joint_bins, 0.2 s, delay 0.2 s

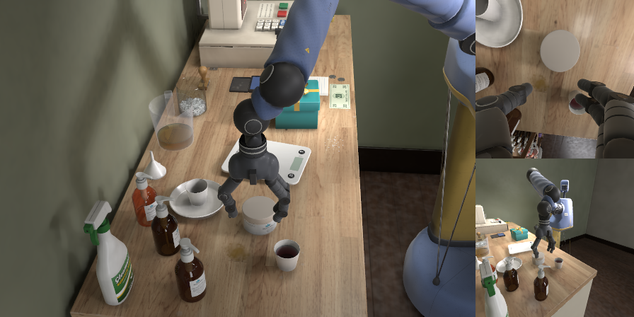R joints -26 129 -9 77 -57 41 6, 637 -890 113, -1 0 -100, 0 100 0, 82, tips 0 -53 177, 15 52 178, -15 51 178. Torso joints 664. Camera 1553 -844 973, -79 -7 -61, -5 100 -5

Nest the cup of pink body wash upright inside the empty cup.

119 131 138 130 130 126 138 139 128 128 128 128 128 128 128 128 128 128
